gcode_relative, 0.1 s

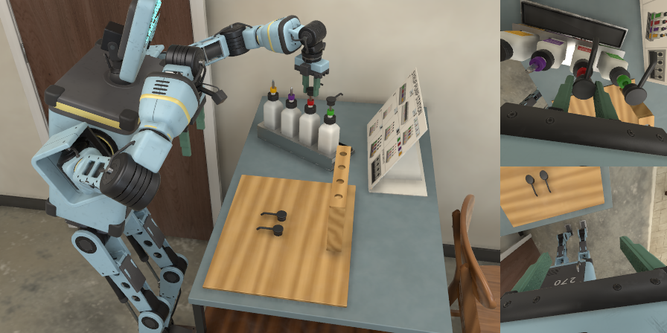R 318 -181 433, 0 0 -100, 0 -100 0, 110. L 545 400 265, 1 1 -100, 87 -50 0, 32. Base. Camera 716 -1235 1172, -19 78 -60, 98 21 -4

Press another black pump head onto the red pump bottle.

T2 G91 G1 X0.0 Y0.0 Z0.0 A0.0 B0.0 C0.0 S0.1
